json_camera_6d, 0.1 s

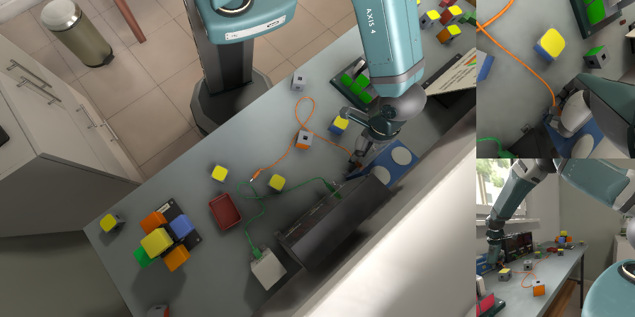R 333 11 621, -23 81 55, 61 -31 72, 0, tips 18 35 106, 19 50 107, 7 45 63. Camera 639, -2 -26 -97
{"arm": {"position": [0.333, 0.011, 0.621], "rotation": [-0.755, -0.501, 0.423, 0.615, -0.314, 0.724], "gripper": 0.000, "thumb": [0.018, 0.035, 0.106], "index": [0.019, 0.050, 0.107], "middle": [0.007, 0.045, 0.063]}}

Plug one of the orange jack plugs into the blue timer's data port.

{"arm": {"position": [0.337, 0.017, 0.617], "rotation": [-0.754, -0.499, 0.428, 0.617, -0.313, 0.722], "gripper": 0.000, "thumb": [0.019, 0.048, 0.100], "index": [0.022, 0.037, 0.099], "middle": [0.007, 0.045, 0.063]}}
